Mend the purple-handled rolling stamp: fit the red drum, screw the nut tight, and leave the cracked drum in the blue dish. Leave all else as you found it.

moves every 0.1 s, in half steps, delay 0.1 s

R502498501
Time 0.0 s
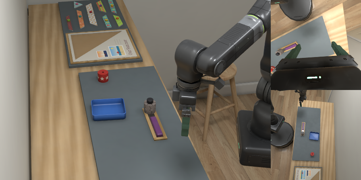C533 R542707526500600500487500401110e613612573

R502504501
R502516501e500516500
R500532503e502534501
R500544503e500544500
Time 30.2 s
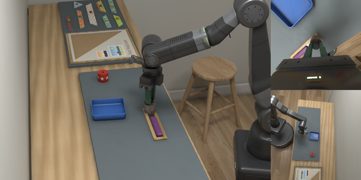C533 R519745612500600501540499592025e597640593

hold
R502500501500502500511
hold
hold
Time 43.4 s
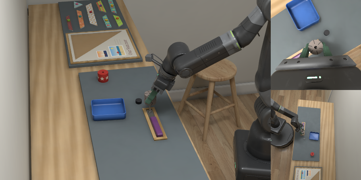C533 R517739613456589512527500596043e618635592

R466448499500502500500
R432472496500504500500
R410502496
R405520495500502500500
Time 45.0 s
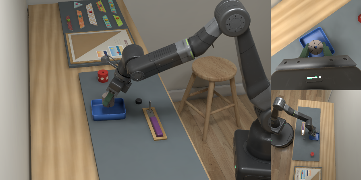C533 R477744611457589514531500595043e582647590

R499536504
R500536503
R503528502
R503520502
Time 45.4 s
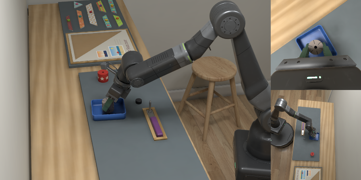C533 R476752611457589514531500595043e578649590

R503508500
hold
hold
hold
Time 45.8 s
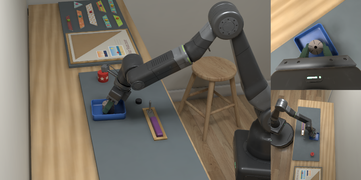C533 R477754611457589514531500595043e577649590

R502500501500500500517
hold
hold
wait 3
R503486500
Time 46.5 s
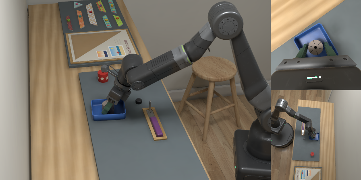C533 R477754611457589514531500595060e577649590

R506468499
R509444502502502501500
R511426511502506501500
R509430534500508503500
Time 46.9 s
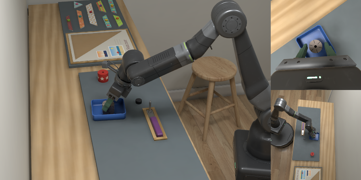C533 R478746612457589515532499595060e583646590

R502458570500510503500
R497488593502512501500
R493504601502512501500
R493510601502510504500
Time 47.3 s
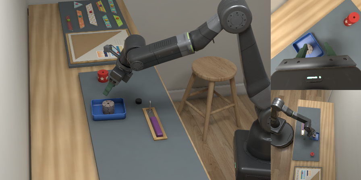C533 R478738624457588518538500592060e583646594

R492510602502510504500
R495510602502510504500
R492510602502510504500
R493510598502510504500
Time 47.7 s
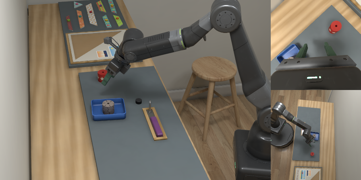C533 R476741649457587523546500589060e577650605

R494510594503510502500
R496508578503508502500
R495506556502506501500
R497502530500504503500
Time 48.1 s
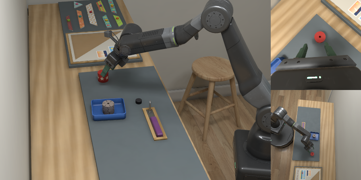C533 R474744667457586526551500586060e572654612

R500502513
hold
hold
hold
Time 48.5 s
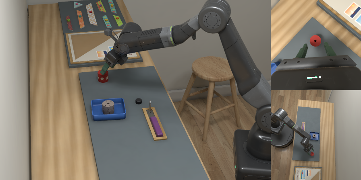C533 R473744670456586527553500585060e572655613

hold
hold
R502496497
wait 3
R493512502
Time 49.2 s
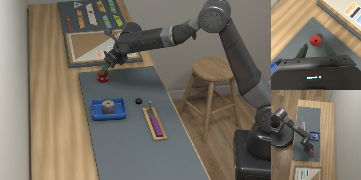C533 R473744670456586527553500585060e572655612

R487526507
R483536509
R481538511
R484534511
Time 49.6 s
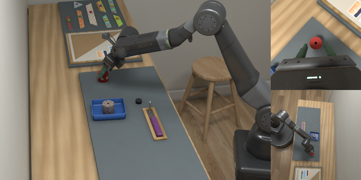C533 R470750672456586527553500585060e568658614

R488526509
R495512504
hold
hold
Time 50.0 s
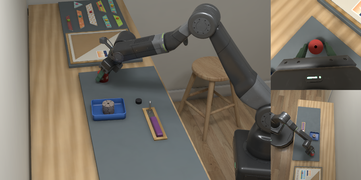C533 R468755673456586527553500585060e564662616

hold
R501498498500500500460
R501498498500500500460
R501498498500500500460
hold
R503498500500500500460
R501498498500500500490
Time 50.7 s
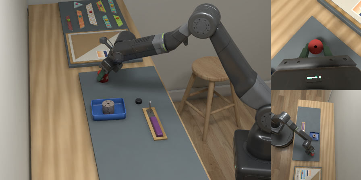C533 R468755673456586527553500585045e564662616

R504488495500500500490
R507472490500498500490
R522464474500496500500
R543472447500492500500
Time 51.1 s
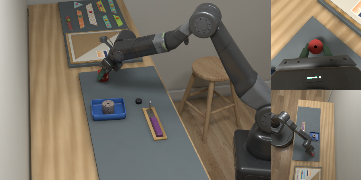C533 R468752672456586527552500585044e566660615

R558476428500490500500
R564478420501490498500
R565480421501490498500
R565480419498490499500
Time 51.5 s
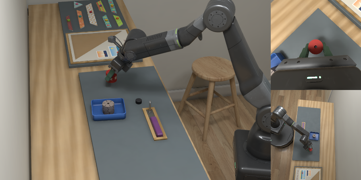C533 R479747659455586524547500588044e577651608

R564478420498490499500
R565478421498490499500
R565480421500490500500
R565480419500490500500
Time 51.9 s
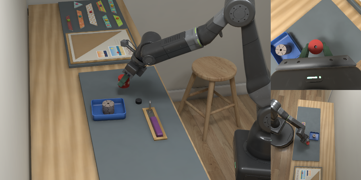C533 R493743642454586521540500592044e592642600

R565480419500490500500
R565480421498490499500
R564480423498490499500
R560480425499490502500
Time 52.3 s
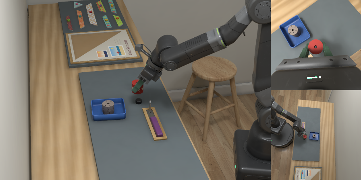C533 R507739626452586518533499594044e608637594

R548490441499490502500
R530508465
R513516483498496499500
hold
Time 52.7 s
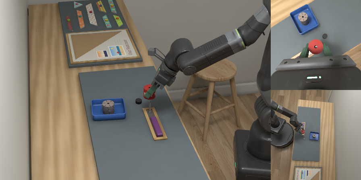C533 R517737613450586514528500596044e620635592

hold
hold
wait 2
R499500502
hold
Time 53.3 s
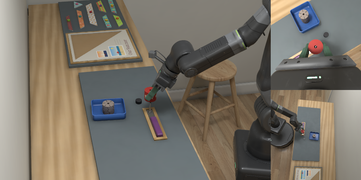C533 R517739613451586513526500596044e620635592

R502500501
hold
hold
R500510500
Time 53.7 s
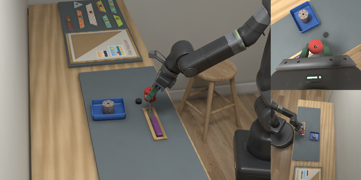C533 R517739613451586513526500596044e620635592

R500518500
R500518500
R503514500
R501510498
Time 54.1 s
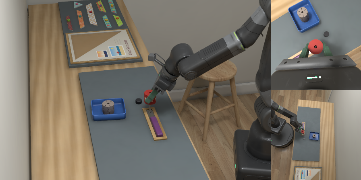C533 R517743613451586513527500596044e617635592

R500508500
hold
hold
hold
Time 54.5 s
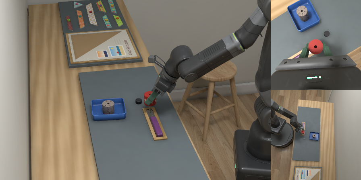C533 R517744613451586513527500596044e616635592

R501512498
R501526498
R500536500
R502536501
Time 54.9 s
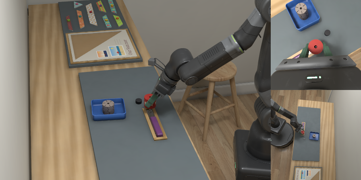C533 R517748613451586514527500596044e612636592

R502530501
R500518500
R501508498
hold
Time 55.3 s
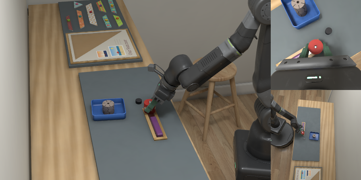C533 R517753613451586514527500596044e608637592

hold
R502500501
R502500501500500500516
hold
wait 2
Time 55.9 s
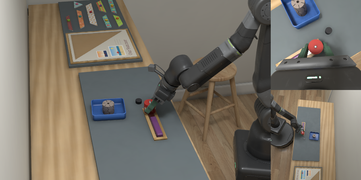C533 R517753613451586514527500596060e608637592

R500496500
R506478499500502497500
R508458499496504492500
R510438503494506485500
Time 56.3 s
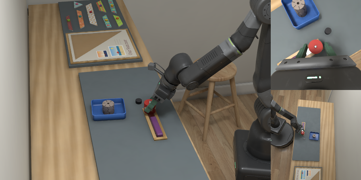C533 R518749613453587513528500596060e612636592

R508430509490508477500
R493452522486510472500
R475484539486512469500
R464512550487512467500
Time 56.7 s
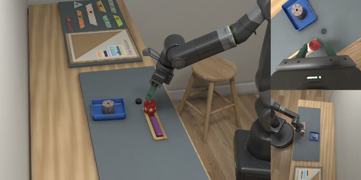C533 R516739617471595508535503594060e610636593

R461520554488512466500
R464528550490514467500
R469532544492512471500
R482538527493508480500
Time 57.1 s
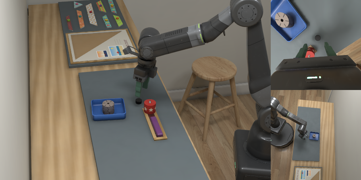C533 R509744627492600503543501590060e594641597

R494536511497506488500
R502522501
hold
hold
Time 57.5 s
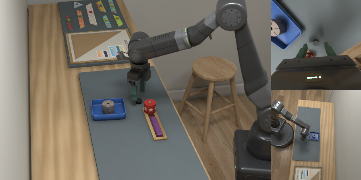C533 R507750629500600500546499589060e583646600

hold
hold
R503516500500500500478
R503532500
R503536500
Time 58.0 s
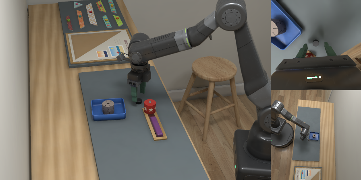C533 R508753629500600500546499589060e583646600

R503528500
R503516500
hold
hold
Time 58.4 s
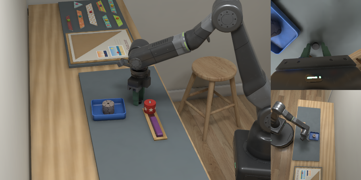C533 R508758629500600501546499589038e580648601

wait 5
R501498498
hold
hold
R503498500
hold
R503498500500500500462
hold
hold
hold
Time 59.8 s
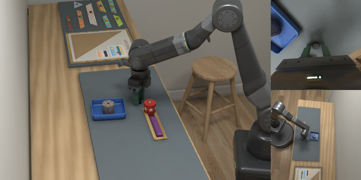C533 R508758629500600501546499589038e580648601

hold
hold
R500496500
R500476500500498500500
R504454495500496500500
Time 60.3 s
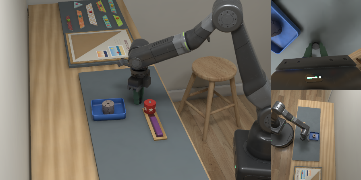C533 R508757629500600500546499589025e580648601

R515434481499492502500
R525426464500486500500
R538444444500482500500
R546472430498482499500
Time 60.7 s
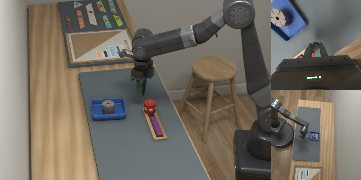C533 R512743622500600501537500593025e592642597

R540490438498488499500
R527498458500492500500
R516500479
hold
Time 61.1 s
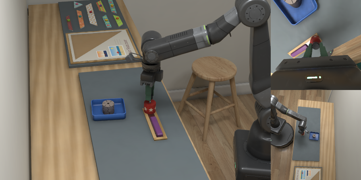C533 R519742612500600500531500595025e598639593

hold
hold
hold
R500506500500498500500
R500514500
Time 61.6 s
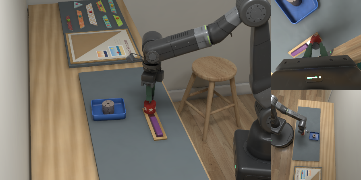C533 R519742612500600500531500595025e598639593

R503516500
R503512500500508500500
R503506500500548500500
R501502498500588500500
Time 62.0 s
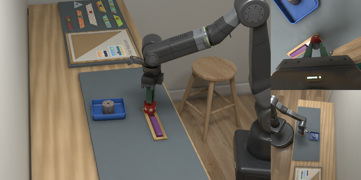C533 R519744612500600500532500595025e597640593

R501500498500608500500
R501500498500612500500
R502500501499614502500
R502500501499614502500
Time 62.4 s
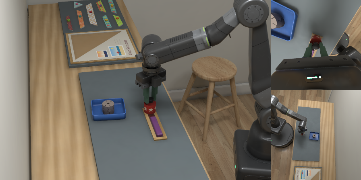C533 R519745612500600500587499550025e597640593

R500500500500614500500
R500500500500614500500
R500500500500614500500
R502500501500614500500
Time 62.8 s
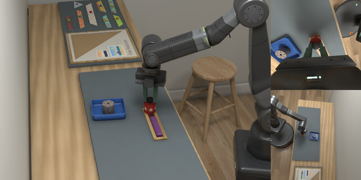C533 R518745612500600500595500469025e597640593

R502500501500614500500
R503500500502614501500
R503500500500614500500
R500500500500612500500
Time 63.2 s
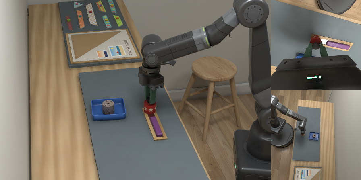C533 R518745612500600500540500408025e597640593

R500500500500612500500
R502500501500614500500
R503500500502614501500
R503500500500614500500
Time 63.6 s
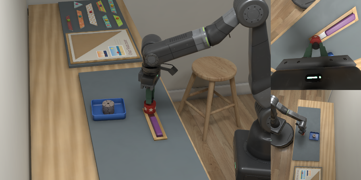C533 R518745612500600500450500414025e597640593

R503500500500614500500
R502500501500614500500
R502500501500614500500
R502500501500614500500
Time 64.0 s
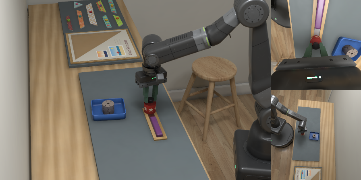C533 R519745612500600500402500480025e597640593

R501500498500612500500
R501500498500612500500
R503500500500614500500
R503500500500606500500
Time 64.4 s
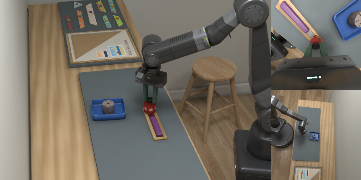C533 R519745612500600500413500550025e597640593

R502500501500568500500
R500500500500526500500
hold
hold
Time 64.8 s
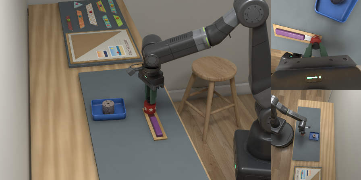C533 R519745612500600500449500586025e597640593

R502500501499500502511
hold
hold
hold
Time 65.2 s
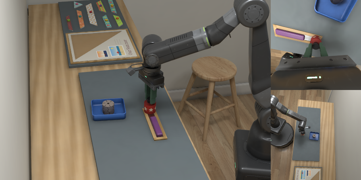C533 R519745612500600500449500586025e597640593

R501500498
hold
R501498498500492500500
R502498501500454500500
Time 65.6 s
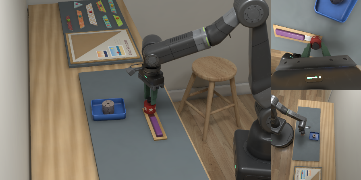C533 R519745612500600500449500586036e597640593

R502498501500412500500
R503500500500390500500
R501500498500386500500
R501498498500386500500
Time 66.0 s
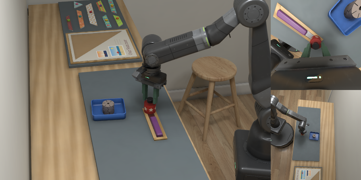C533 R519745612500600500408500538036e597640593

R502498501500386500500
R502498501500386500500
R503498500500388500500
R501498498500388500500
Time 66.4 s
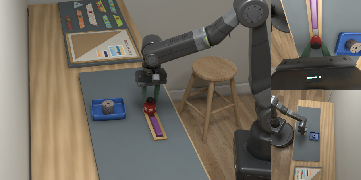C533 R519745612500600500406500466036e597640593

R501500498500386500500
R502500501500386500500
R502498501500386500500
R503498500500386500500
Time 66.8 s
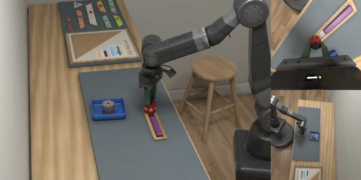C533 R519745612500600500462500408036e597640593

R501498498500386500500
R503498500500388500500
R502498501500388500500
R502500501500386500500
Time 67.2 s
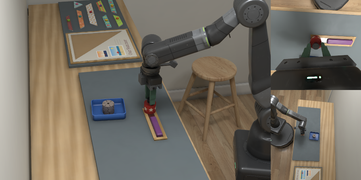C533 R519745612500600500543500410036e597640593

R501500498500386500500
R501498498500386500500
R503498500500386500500
R502498501500388500500
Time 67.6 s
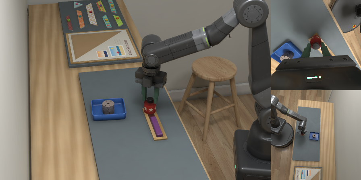C533 R518745612501600500598499482036e596640593

R502498501499388502500
R500500500499386502500
R503500500500394500500
R503498500502432501500
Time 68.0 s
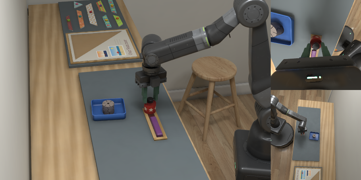C533 R518745612500600500585500552036e597640593

hold
hold
R500500500
hold
